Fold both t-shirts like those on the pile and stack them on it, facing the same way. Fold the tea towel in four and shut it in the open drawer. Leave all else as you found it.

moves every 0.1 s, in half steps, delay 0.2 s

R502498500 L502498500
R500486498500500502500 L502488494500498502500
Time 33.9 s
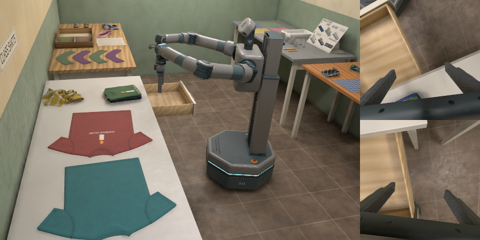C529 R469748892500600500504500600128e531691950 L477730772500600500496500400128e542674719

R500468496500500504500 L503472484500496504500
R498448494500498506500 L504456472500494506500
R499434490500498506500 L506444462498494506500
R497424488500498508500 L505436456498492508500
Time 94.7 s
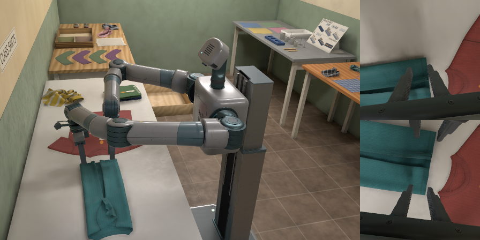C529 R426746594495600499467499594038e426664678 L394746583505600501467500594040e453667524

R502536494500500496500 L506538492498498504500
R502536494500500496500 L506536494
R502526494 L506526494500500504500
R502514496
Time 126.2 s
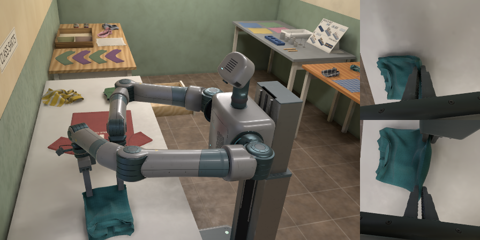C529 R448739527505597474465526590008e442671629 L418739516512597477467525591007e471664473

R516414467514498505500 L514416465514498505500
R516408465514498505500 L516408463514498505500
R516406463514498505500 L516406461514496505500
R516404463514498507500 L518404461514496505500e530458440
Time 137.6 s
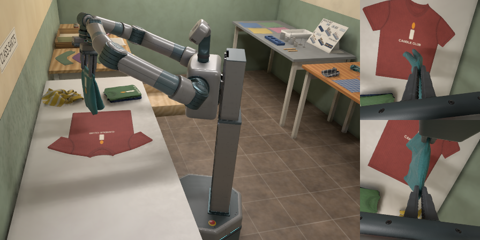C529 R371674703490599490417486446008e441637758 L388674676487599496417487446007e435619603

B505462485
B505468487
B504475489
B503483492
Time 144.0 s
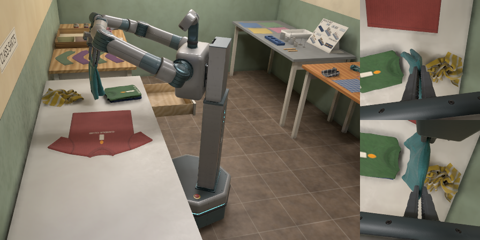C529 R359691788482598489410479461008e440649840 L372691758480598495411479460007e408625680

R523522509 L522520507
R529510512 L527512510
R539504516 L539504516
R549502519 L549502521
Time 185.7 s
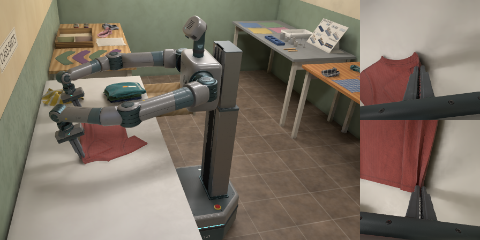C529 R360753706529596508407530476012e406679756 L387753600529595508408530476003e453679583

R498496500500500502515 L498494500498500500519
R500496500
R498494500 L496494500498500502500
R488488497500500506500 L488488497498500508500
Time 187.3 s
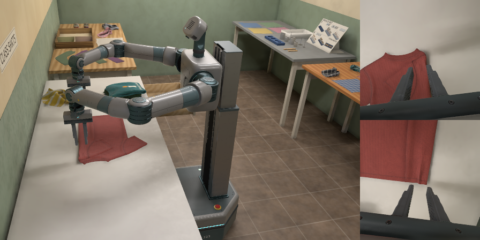C529 R362732707500600501403500476034e408665778 L390733602500600500403500475034e467665565

R583468519e512482539 L599468560
R583468519 L599468560
R581468521 L599468558
R581468521 L599468558
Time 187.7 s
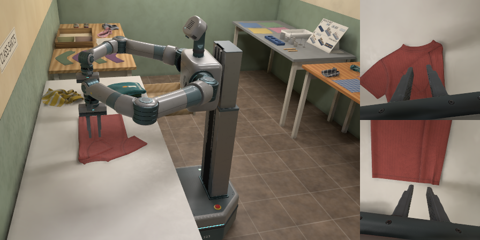C529 R375727709500600500403500476034e411661787 L405727611499600500403499475034e474662560

R581470519 L599470560e515480491
R581468519 L599470560e510474497
R581468519 L599468560
R583468519 L599468560
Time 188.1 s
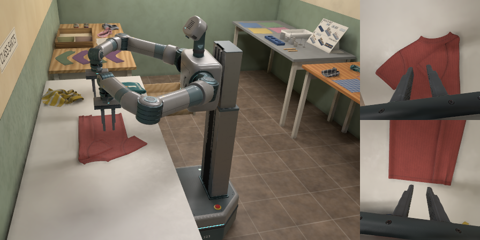C529 R388722713500600500403500476034e413658794 L421722621499600500403499475034e478659557

R581470519 L597468558
R561476516 L574476544
hold
R514494503
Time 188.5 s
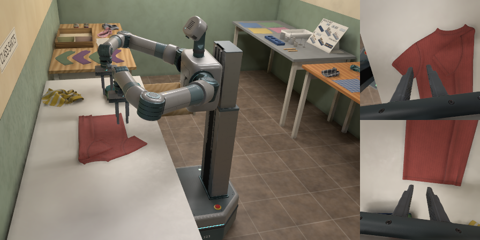C529 R401717716500600500403500476034e416656799 L437717630499600500403499475034e479654557

hold
hold
hold
hold
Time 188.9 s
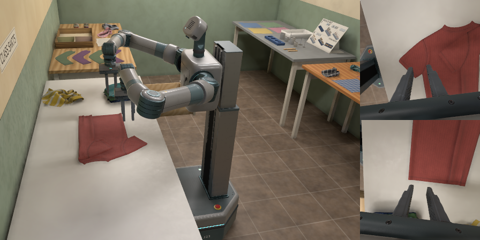C529 R405716717500600500403500476034e416655800 L442716634500600500403500475034e479653557

hold
hold
R502498500
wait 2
R506516500e500502502 L510516503
R510536503 L518536507
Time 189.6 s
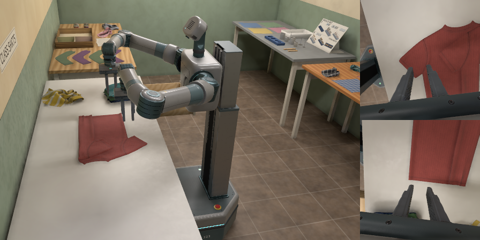C529 R406716717501600500403501476034e416655800 L442716634500600500403500475034e479653557

R514558505 L525558509
R514572505500498502500 L529572512
R516584505 L535584514
R518592507 L539592514
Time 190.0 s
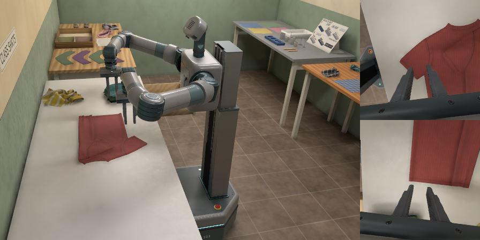C529 R407722717500600501403501476034e416656801 L445722635500600500403500475034e478655557

R520596507 L539596516e492560500
R520596507 L539596516e492558502
R518592505 L537592516
R518588507500500500497 L537586514
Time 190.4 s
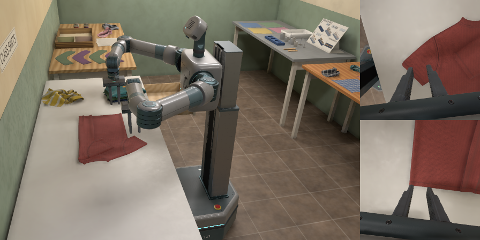C529 R409736718500600501403500475034e416665802 L450736636500600500403500475034e477665557

R514574505498500500497 L533576512
R514562505 L527562510
R510538503 L518540507
R506520502
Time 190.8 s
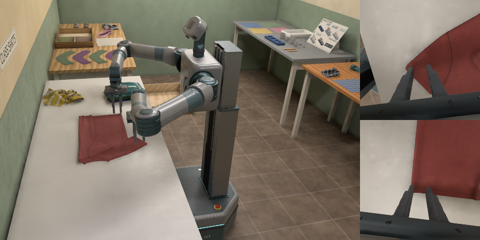C529 R412752719500600500403500475031e416674803 L456752639500600500403500475034e476674557

hold
R502500500 L504500500500502500500
hold
hold
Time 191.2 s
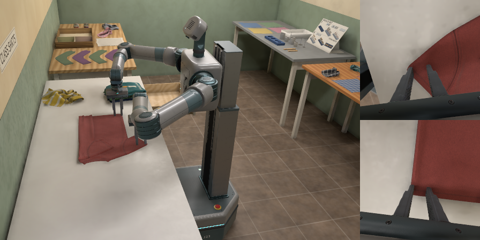C529 R413756719500600500403500475031e416677803 L458756640500600500403500475034e476678558

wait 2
R502500500
L502502500
R502502500 L502504500
R502504500 L502506500
R502504500
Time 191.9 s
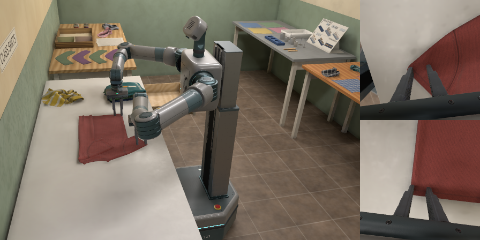C529 R413756719500600500403500475031e416677803 L458756640500600500403500476034e476678558

R502504500 L502506500
R502504500
L502504500
R502504500500500500497 L500504500500500500497
R500504500 L498504500
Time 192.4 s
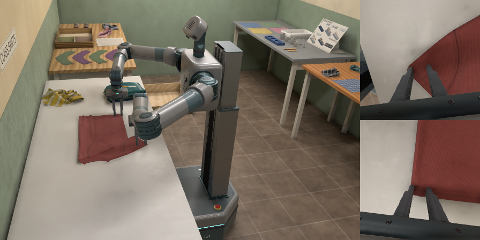C529 R413756719500600500403500475031e416678803 L458756640500600500403500476034e476679558

R498504500500500500495 L496504500500500500494
R496504500 L494504498
R496502498500500500496 L494502498500500500496
R494502498 L494504498
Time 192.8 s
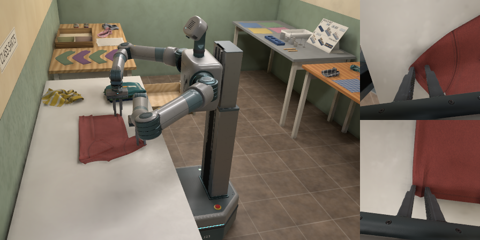C529 R412756719500600500403499475023e416678803 L458756640500600500403500476026e476679558

R494504498500500500496 L494504498500500500495
L494504498
R496502500500500500496 L494502498500500502496
R496504500
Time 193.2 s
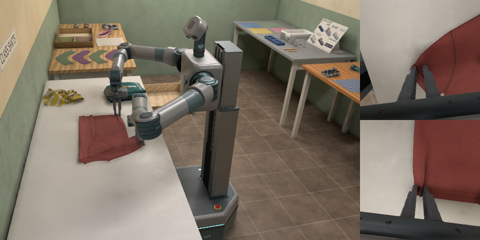C529 R412756719500600500403500475016e416678803 L457756639500600500403501476017e476678558

R496504500500500500497 L496504498500498500496
R496504500 L496504498
R496502500500500500497 L494504498500500500497
R494504500 L494504498
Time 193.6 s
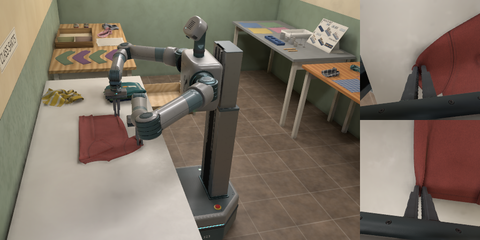C529 R411756719500600500403500475007e416678803 L456756639500600500403500476009e476678557

R494504500 L494504498
R494502498 L494504498
hold
R498504500
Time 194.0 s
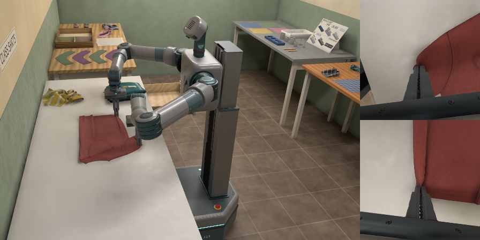C529 R410756718500600500403500475003e416678802 L455756639500600501403500476003e476678557

hold
hold
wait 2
R500500500500502498500 L498490500498498498500
R500496500502502494500 L496478498
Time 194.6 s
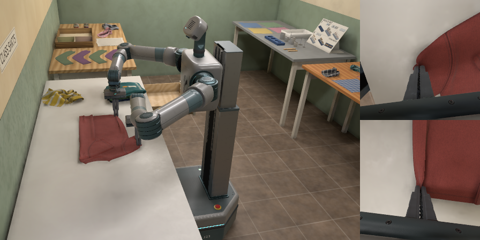C529 R410756718500600500403500475003e416678802 L454756639500600501403500476003e476678557

R498490500502502492500 L494462498500498496500
R496486500503500490500 L492452498502500494500
R496482500503500490500 L486446497502500492500
R494480500503500488500 L478444495503500490500
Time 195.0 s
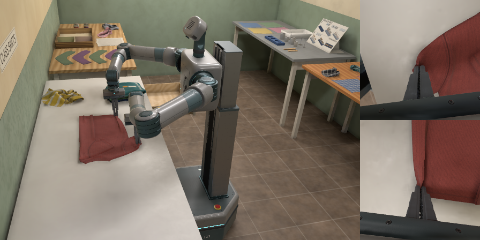C529 R409756718503600501403503475003e415677801 L453753638502600500403502475003e476676558

R490480497503500488500 L466442492503500490500
R486480497505500486500 L457440489503500490500
R484480495505500486500 L447440487503500488500
R482480495505500484500 L437442482503500488500
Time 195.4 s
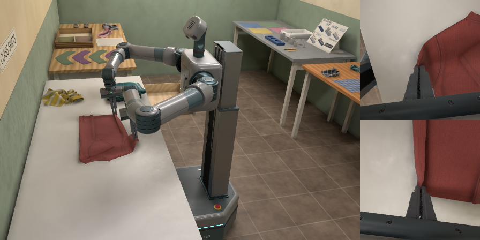C529 R408753718510599502404510475003e415676800 L449744637507600502404508475003e476671558

R478480493503500484500 L427448480503500488500
R474482493503500484500 L417454477503500488500e475476523
R472484492503500484500 L409462477503500488500
R470488492505500482500 L403472474503500488500
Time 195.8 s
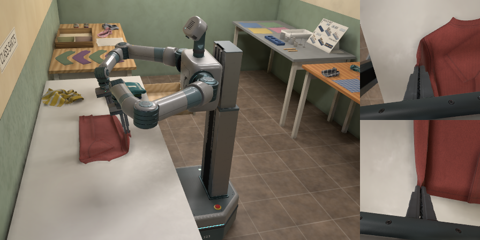C529 R404750717519598505405519476003e413675796 L438734634515599504404515475003e473666559

R470492492505500482500 L401484472503500488500
R468494492505500482500 L399494472503500488500
R468498492505500484500 L403508472503500488500
R470500492505500484500 L407518475503500488500
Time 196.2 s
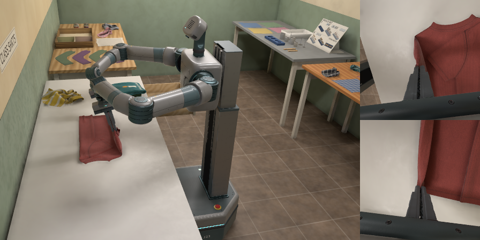C529 R399748715529595507408530476003e411675790 L422730630522597506406523476003e468664565

R474504495505500484500 L415530477503500490500e450520559
R476508495505500486500e489510451 L423536478501500490500
R480510495505500486500 L433544480501500490500
R484510495505500486500 L443546485500500492500
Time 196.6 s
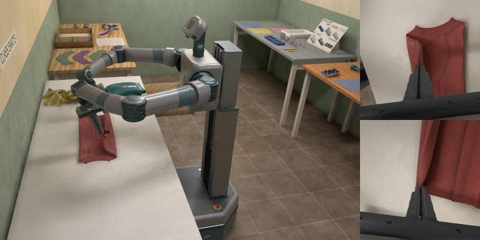C529 R394748714537592510410538477003e409676783 L408732626529595508408530476003e459667574

R488512495503500486500 L457552487500500492500
R492514498503500488500 L467554490500500492500
R494514498503500488500 L476552493500500492500
R496514500503500490500 L484548495502500494500
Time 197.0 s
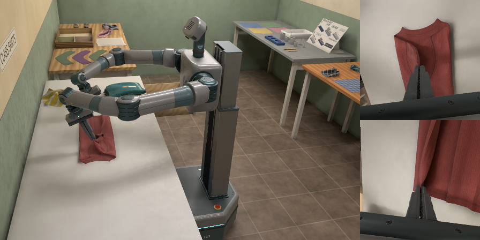C529 R391751713546588512415547478003e408678776 L396741623536593509410537477003e452671584

R498512500503500490500 L490544497502500494500
R500510500502500492500 L496538498
L498526498
hold
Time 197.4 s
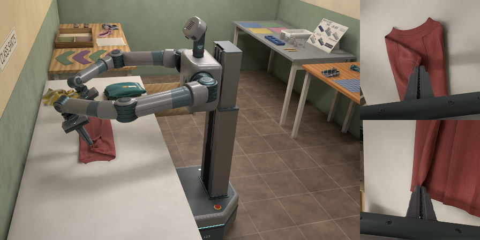C529 R390753713551585513418553479003e407681771 L393749622540591510412541477003e448677590

hold
hold
hold
R502498500500500502506 L502498500500500500506
R500498500498500506511 L502496502498500502511
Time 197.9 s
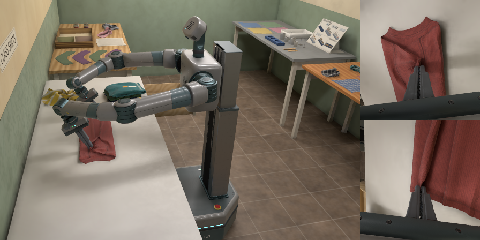C529 R390754713553584513419554479003e407682770 L393752622540591510412542477003e448679592

R500496500498500508500 L502496502498500504500
R500496500497500510506 L500494502498500506506
R500494500497500510500
R498496498497500512500 L498496500500502506500
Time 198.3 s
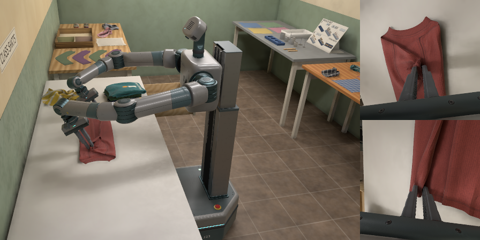C529 R389754713551585513417552479014e407682771 L393752622540591510412541477014e448679592

R492496498497500516500 L490498497497502512500
R484496495495500520500 L480498495495500520500
R478494493493500524500 L472498492495500524500e509486484
R476494493493500526500 L468500492495500526500e509486484
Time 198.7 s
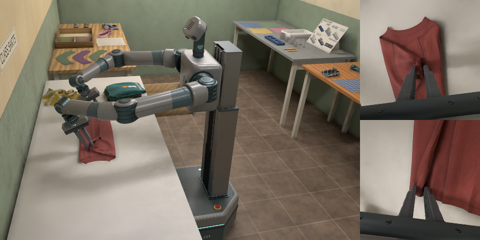C529 R389753713546588512415547478020e408680774 L392752622537592509410538477020e449678590

R474494495493500526500 L466500492495500526500
R474496495493500526503 L466500492494500528503
R472494492493500526500 L467498490492500528500
R474490493494500528503 L466494492493500526503
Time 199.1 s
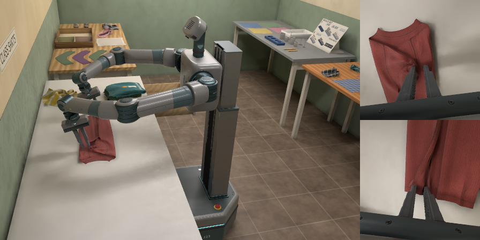C529 R385753712532594508409533477020e408678778 L387752621523597505406524476020e450676586

R480472493492500528500 L472476494495500522500
R484454495492500530504e506466530 L478456497497500518504
R488438495492500530500e508456533 L484440499497500514500
R492432496492500528500 L490430503497500512500
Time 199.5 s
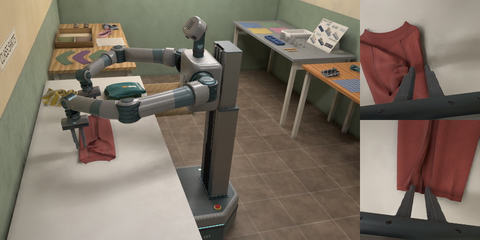C529 R380751711517598505405518476026e409675782 L381751620509600501403509475026e452674583

R504424494495506520500 L505424512498502508500
R520416495497510510504 L523416521500504504505
R532410494500514504500 L536410530500506502500e511448491
R538408494500514500500 L542408532500508500500
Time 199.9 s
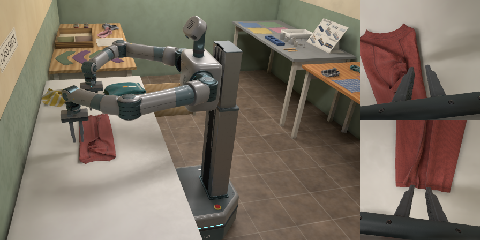C529 R378741710501600500403501476030e410668788 L379741620501600500403501475030e454668581

R538408494500514500500 L544408535500508500500
R538408494500514498504e504448494 L544408535500508500504
R538410494500516498500 L544408535500508500500
R536414494500514498500 L542414532500508498500
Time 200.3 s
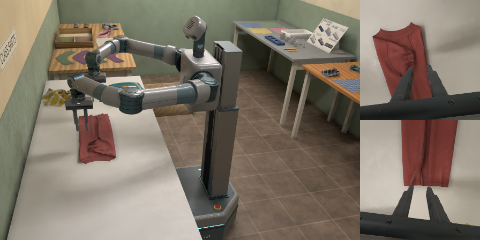C529 R384726709499600500401499484034e411660789 L385726625500600500402500479035e456659579

R528438496500510500500 L531438522
L517466513
hold
R502496500
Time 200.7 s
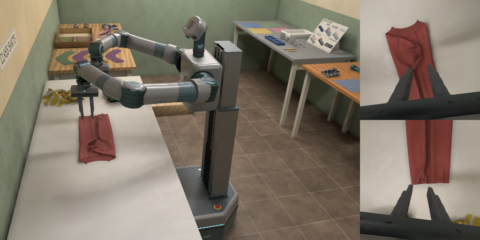C529 R389712708500600500400500492038e413652789 L391712630500600499401500484039e458652578

hold
hold
B502496500
B509486501
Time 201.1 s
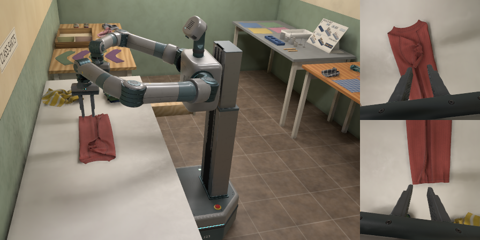C529 R390711708500600500400500492038e413651789 L392711631501600500401501484039e458651579

B518474502
B525464502
B527461501
B523467501
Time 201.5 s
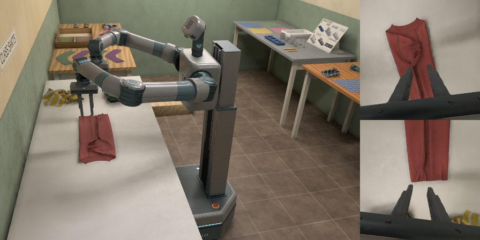C529 R386710711499600500400499492038e408651793 L388710634500600500401500484039e453651583

B515479500
hold
L513494489
hold
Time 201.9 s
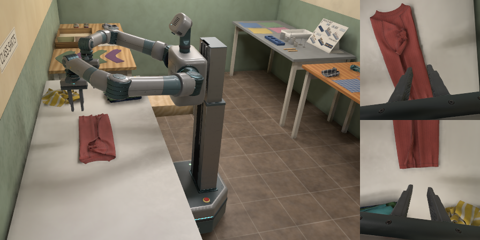C529 R371712724501600499400501492038e394651805 L373711647502600499401501483039e441651594

hold
hold
hold
hold
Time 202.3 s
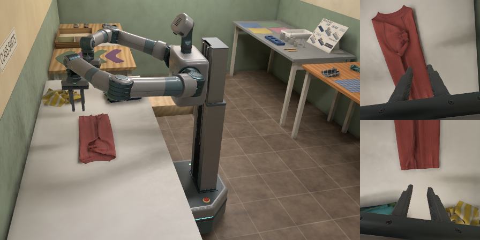C529 R373710722500600500400500492038e395651804 L375710645501600500401501483039e441651593

hold
hold
hold
hold
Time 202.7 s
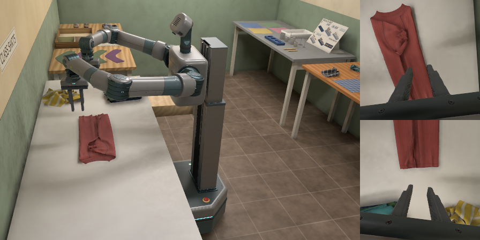C529 R372711723500600500400500492038e395651804 L374711646501600500401501484039e441651594

hold
hold
R514504501500510500500 L495504516500512500500
R524512501500522500500 L488508531500524500500
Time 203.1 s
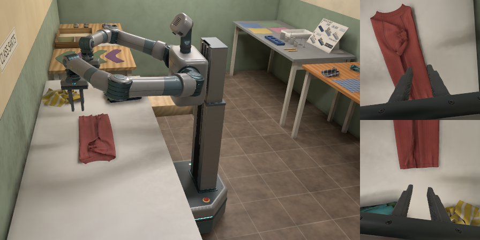C529 R372711723500600500400500492038e395651804 L374711646501600500401501483039e441651594

R532518502500530500500 L483514543500534500500
R534520502500532500500 L481516547500536502500
R534518502500532500500 L481516547500536502500
R534518502500532500500 L481514547500536502500
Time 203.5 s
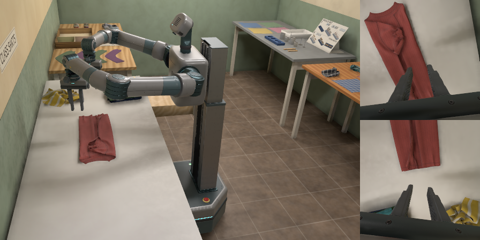C529 R376713723500600500400500504038e395652805 L372712650501600500400501497039e438652597

R534518502500532500500 L479514547500538500500
R534520502500534500500 L479516549500538500500
R536520500500534500500 L479516547502538500500
R536520500500534500500 L481516547502536502500e475510543
